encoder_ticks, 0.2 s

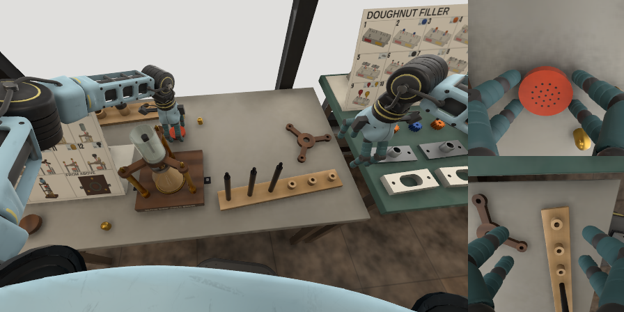R joints 78 62 -83 106 -97 87 32, 465 -278 153, 0 0 -100, -98 -20 0, 75, tips 19 -46 131, 19 45 131, -19 46 131, -19 -46 131. L joints 80 34 -108 61 -86 65 38, 567 264 21, 0 0 -100, 98 18 0, 52, tips 19 34 131, 19 -34 131, -19 -34 131, -19 34 131. Torso joints 674. Base. Camera 122 7 618, 52 6 -85, 11 -99 0
2932,2756,1099,3248,946,3039,2410,75,19,-46,131,19,45,131,-19,46,131,-19,-46,131,2956,2433,814,2739,1074,2785,2475,52,19,34,131,19,-34,131,-19,-34,131,-19,34,131,674,0,0,2048

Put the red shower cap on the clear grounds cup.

2932,2756,1099,3248,946,3039,2410,75,19,-46,131,19,46,131,-19,45,131,-19,-45,131,2953,2432,814,2737,1074,2783,2475,43,19,29,131,19,-29,131,-19,-29,131,-19,29,131,674,0,0,2048
